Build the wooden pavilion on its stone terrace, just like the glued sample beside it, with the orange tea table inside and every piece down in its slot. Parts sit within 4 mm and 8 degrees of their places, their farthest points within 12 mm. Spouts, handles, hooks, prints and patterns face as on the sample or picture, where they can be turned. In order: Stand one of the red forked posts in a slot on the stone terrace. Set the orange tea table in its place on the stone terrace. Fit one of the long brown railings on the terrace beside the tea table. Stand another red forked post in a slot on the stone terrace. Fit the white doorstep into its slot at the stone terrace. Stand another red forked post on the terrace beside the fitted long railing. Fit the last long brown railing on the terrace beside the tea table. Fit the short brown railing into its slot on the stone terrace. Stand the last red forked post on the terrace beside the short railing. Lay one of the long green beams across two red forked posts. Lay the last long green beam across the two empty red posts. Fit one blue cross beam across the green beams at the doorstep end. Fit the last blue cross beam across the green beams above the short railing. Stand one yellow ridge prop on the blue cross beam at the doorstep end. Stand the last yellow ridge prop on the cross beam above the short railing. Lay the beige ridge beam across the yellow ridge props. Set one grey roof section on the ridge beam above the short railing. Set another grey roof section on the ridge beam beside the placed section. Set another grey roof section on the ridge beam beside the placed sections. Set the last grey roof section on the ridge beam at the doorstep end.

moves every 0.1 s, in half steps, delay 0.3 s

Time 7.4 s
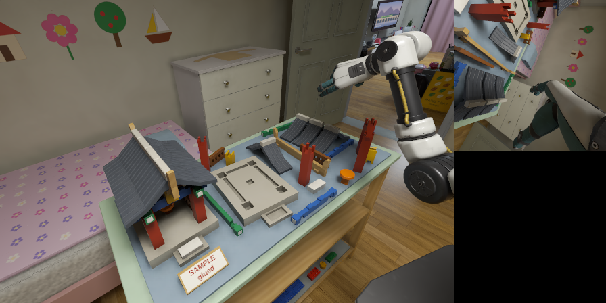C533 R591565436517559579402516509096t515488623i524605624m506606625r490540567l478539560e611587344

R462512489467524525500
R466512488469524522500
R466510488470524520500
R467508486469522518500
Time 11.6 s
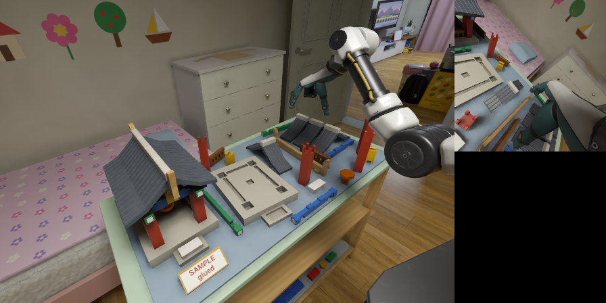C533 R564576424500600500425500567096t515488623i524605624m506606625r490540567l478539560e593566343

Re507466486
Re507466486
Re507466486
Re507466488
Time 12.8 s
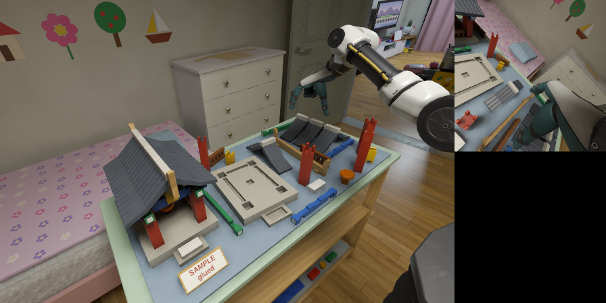C533 R563576424500600499425500567096t515488623i524605624m506606625r490540567l478539560e597546335

R498494499e502488500
Re502492500
hold
R499496496
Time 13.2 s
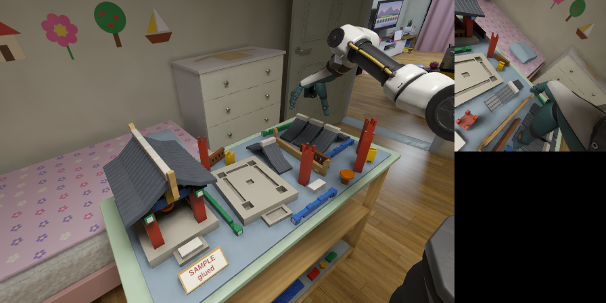C533 R564576424500600500425500567096t515488623i524605624m506606625r490540567l478539560e597541334

hold
hold
hold
R515490500502506500500t500508501i500489501m500492500
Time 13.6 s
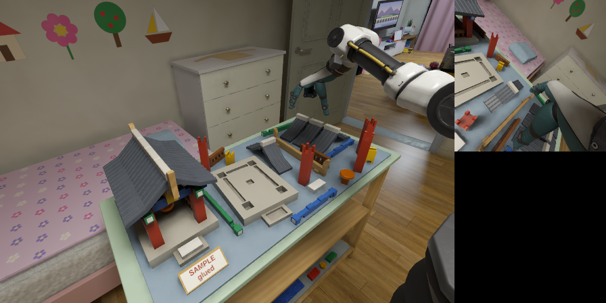C533 R564576424500600500425500567096t515488623i524605624m506606625r490540567l478539560e597540333

R533490502502516500500t500512501i500485501m500488500
R555494505500524500500t500512501i500486500m500488500
R568500508500530500500t500512500i500489500m500488500
R577502510500534500500t500513500i500488500m500488500
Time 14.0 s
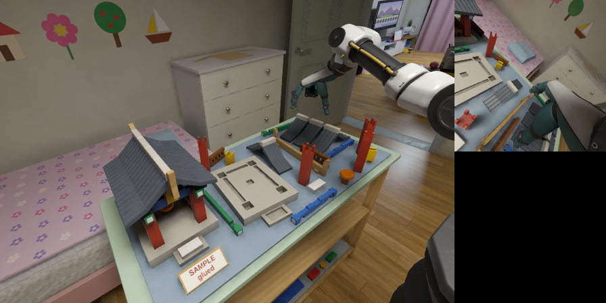C533 R565575425500600500427500569094t515492624i524599626m506602625r490540567l478539560e598541333

R581506509500536500500t500513500i500487500m500488500
R581506511500538500500t500512500i500490500m500488500
R581508509500538500500t500504500i500495500m500495500
R581508509501538498500t500503500m500495500
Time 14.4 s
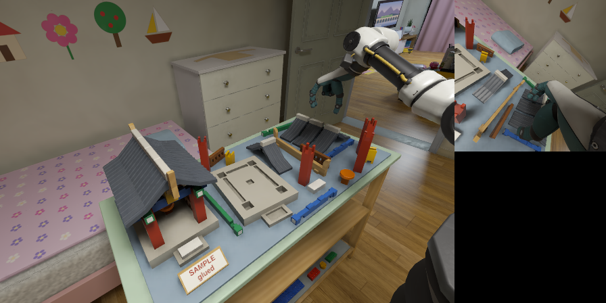C533 R580576427500600500444500583062t515508624i524582625m506586625r490540567l478539560e604545331

R581510509501536498500t500503500m500496500
R581508511500536500500t500499500m500499500
R583510510500538500500t500507499i500496499m500496499r500500498l501500499
R579510509500536500500t500501500i500499500m500499500r500500499l501500500
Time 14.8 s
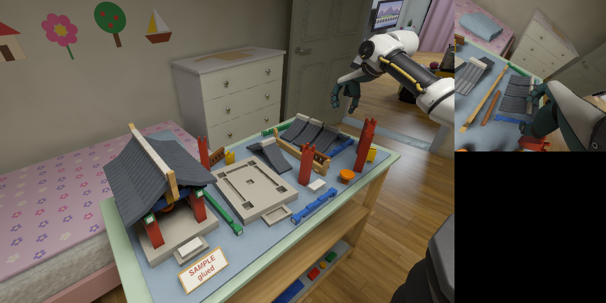C533 R596579429500600500468500595046t515515624i524575625m506578625r490540567l478539560e612549330

R574512508501534498500t500509499i500496500m500495499r500500499l500500499
R564512507501530498500t500499500i500502500m500501500r500500501l500500501
R552514503500524500500i500502500
R538514503500518500500
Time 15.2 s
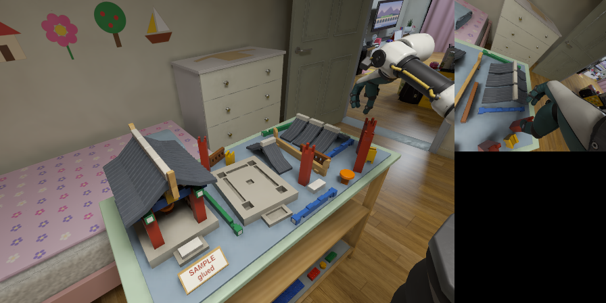C533 R613581431500600500493500600040t515519624i524573625m506574625r490540566l479539559e620550329

R527514501500512500500
R512508499
hold
hold
